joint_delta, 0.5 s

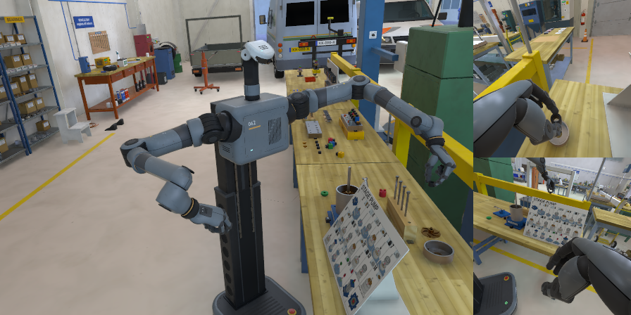R joints -39 75 35 119 123 -78 -36, 333 -378 284, -32 27 -91, 64 77 0, 24, tips 17 26 124, 25 67 125, 6 67 125, -13 40 66. L joints 76 89 -88 89 124 -38 9, 630 393 305, -8 -43 -90, -100 2 8, 7, tips 16 -30 123, 25 -62 125, 6 -44 64, -13 -42 56. Torso joints 801. Base. Camera 1205 -839 933, -78 50 -38, 56 82 -7

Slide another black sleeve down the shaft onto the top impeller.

R507505492494501502499501t500500500i500501500m500501500r500500500 L499495500496499501501493t501493499i500507498m500500500r500500500 B421490648
